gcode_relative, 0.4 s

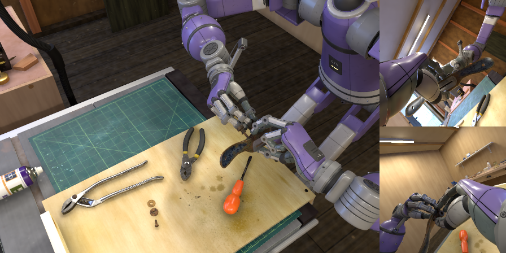R 505 110 1064, -11 95 -29, 90 21 37, 21, tips 15 29 124, 24 65 125, 7 64 125, -10 41 66. L 516 166 1056, 33 -76 -56, 16 63 -76, 25, tips 15 -29 124, 24 -69 125, 6 -71 125, -10 -43 55. Camera 892 459 1618, -37 -55 -75, -84 55 1

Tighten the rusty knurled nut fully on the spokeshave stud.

T1 G91 G1 X0.8 Y-0.2 Z-0.4 A-1.5 B-45.6 C15.2 S21.6
T2 G91 G1 X0.0 Y-0.1 Z0.0 A0.0 B0.0 C0.0 S10.1
